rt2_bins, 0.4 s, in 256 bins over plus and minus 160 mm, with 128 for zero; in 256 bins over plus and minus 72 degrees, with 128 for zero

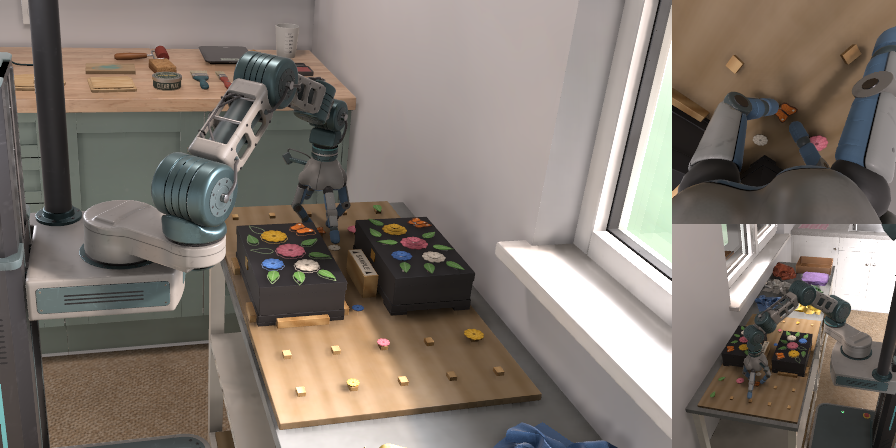R 508 241 48, 0 0 -100, 100 3 0, 28, tips 0 -23 157, 124 0 138, 0 24 157, -124 0 138. Base. Camera 45 -1431 837, 26 87 -42, 96 -25 7

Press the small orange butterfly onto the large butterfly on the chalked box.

0 128 128 123 128 128 128 213 128 130 128 128 128 128 128 126 128 128 128 128 128 128 128
